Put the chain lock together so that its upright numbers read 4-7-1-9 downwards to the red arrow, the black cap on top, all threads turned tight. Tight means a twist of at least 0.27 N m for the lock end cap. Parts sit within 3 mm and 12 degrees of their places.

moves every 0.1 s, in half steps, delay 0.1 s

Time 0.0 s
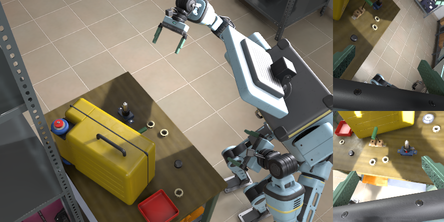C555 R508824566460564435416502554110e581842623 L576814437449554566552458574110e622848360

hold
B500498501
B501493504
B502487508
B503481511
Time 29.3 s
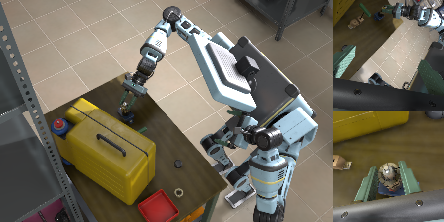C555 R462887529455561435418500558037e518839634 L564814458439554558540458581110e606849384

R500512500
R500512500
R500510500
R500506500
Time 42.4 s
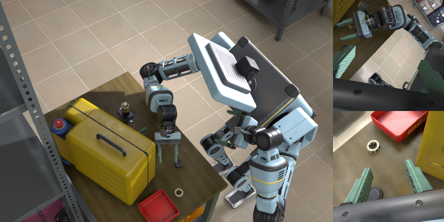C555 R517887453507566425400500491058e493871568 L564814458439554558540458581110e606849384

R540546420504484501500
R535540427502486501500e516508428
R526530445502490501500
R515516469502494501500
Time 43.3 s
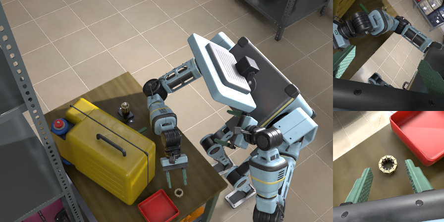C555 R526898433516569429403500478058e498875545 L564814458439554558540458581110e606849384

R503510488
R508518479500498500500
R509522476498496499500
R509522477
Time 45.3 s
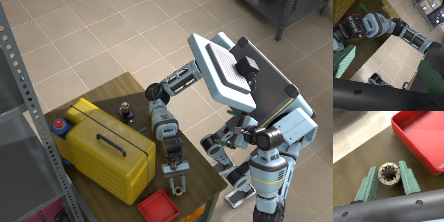C555 R528902428516568428402500479036e501877542 L564814458439554558540458581110e606849384

R472462554502534501500
R470462560502536501500
R470462560500536500500
R470462560500536500500
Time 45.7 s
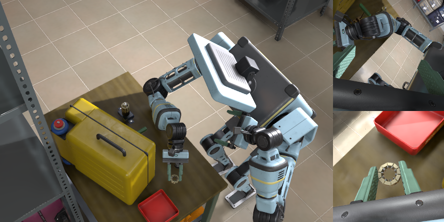C555 R522893440498568427400500503036e498877550 L564814458439554558540458581110e606849384

R470462560501536502500
R468462560501536502500
R470462560502536501500e489482518
R470460562502538501500
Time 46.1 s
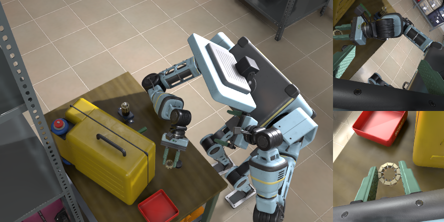C555 R516884453478568430405500530036e496876556 L564814458439554558540458581110e606849384

R472460563502538501500
R472462563500536500500e487474511
R472460563500536500500e477452516
R471460565502536501500e472434517
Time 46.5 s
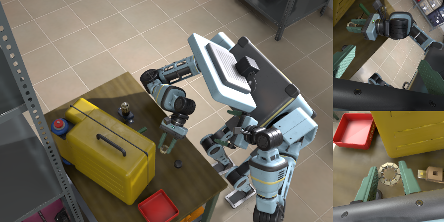C555 R509876467459568439417500555036e494872559 L564814458439554558540458581110e606849384

R469464564502536501500e476428520
R465472563502538501500e478432527
R461480564500538500500e484436533
R455494562500536500500e491444539
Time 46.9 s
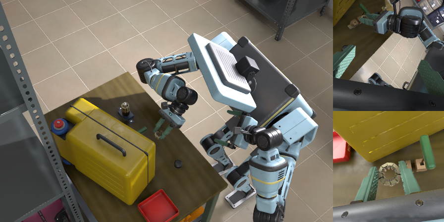C555 R502868481444568453436500576036e488857564 L564814458439554558541458581110e606849384

R451504563502536499500e493450546
R449506560502536499500e495452546
R449506560500536500500e499454546
R449508562500536500500e501458546
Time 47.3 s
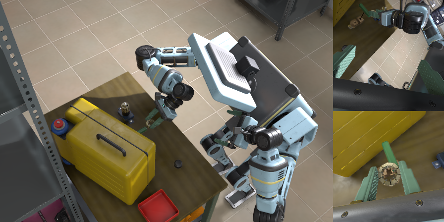C555 R491868495433568470459500591036e487846574 L564814458439554558540458581110e606849384

R451508563500538500500e502460542
R451506563500538500500e506460537
R451506561500536500500e509462536
R451508563500536500500e510466536
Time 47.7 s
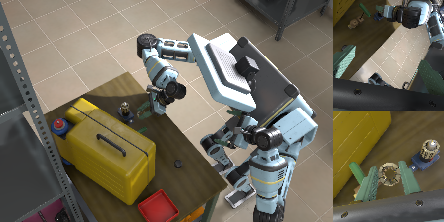C555 R480870509427568490486500599036e487836584 L564814458439554558540458581110e606849384

R453508563502536501500e509466534
R453508562502536501500e508472529
R456508558500534500500e508494523
R463510548500528500500e506502523
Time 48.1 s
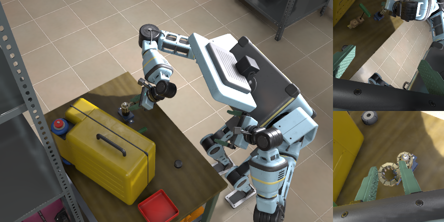C555 R469872523427568510514500599036e490830591 L564814458439554558540458581110e606849384

R474518534500520500500
R484520520500512500500
R491522508
R496516501
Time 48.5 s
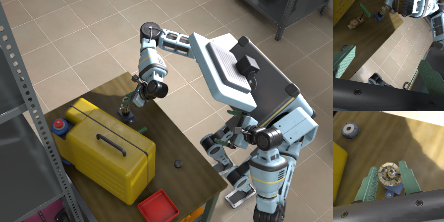C555 R463875531430568522530500595036e491831595 L564814458439554558540458581110e606849384

R498510499
R500504500
hold
hold
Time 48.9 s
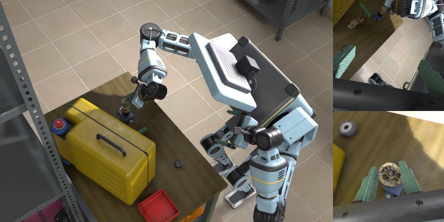C555 R462878531430568522530500595036e491832595 L564814458439554558540458581110e606849384

hold
R498500501
R495502503
R495506505
R497510503
R497512503
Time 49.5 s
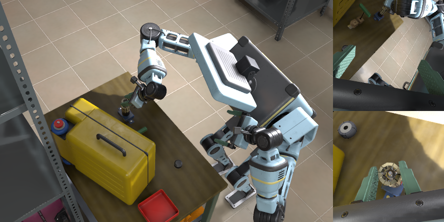C555 R462878531430568522530500595036e491832595 L564814458439554558540458581110e606849384

R498510501
R498510501
R498510499
R498512499
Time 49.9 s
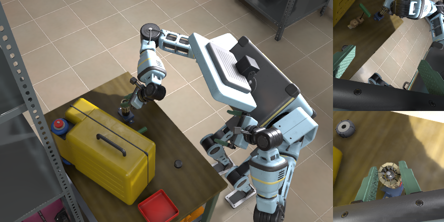C555 R461880532430568522530500595036e491834596 L564814458439554558540458581110e606849384

R498512499
R500510500
R500508500
R500510500
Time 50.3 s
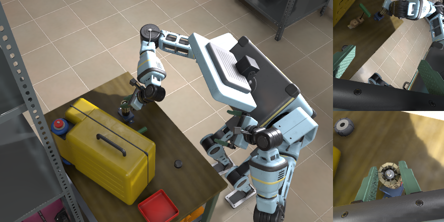C555 R461883532430568522530500595036e491835596 L564814458439554558540458581110e606849384

R500510500
hold
hold
R500500500500500500500
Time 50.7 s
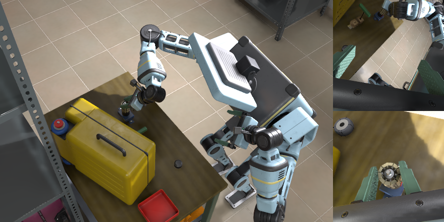C555 R461884532430568522530501595036e491835596 L564814458439554558540458581110e606849384

hold
hold
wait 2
R500504500502500499521
hold
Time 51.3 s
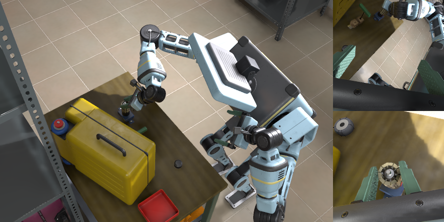C555 R461884532430568522530501595036e491835596 L564814458439554558540458581110e606849384

R506498500
R514490494501500498500
R532484482499498496500
R549482468496496491500e492478471
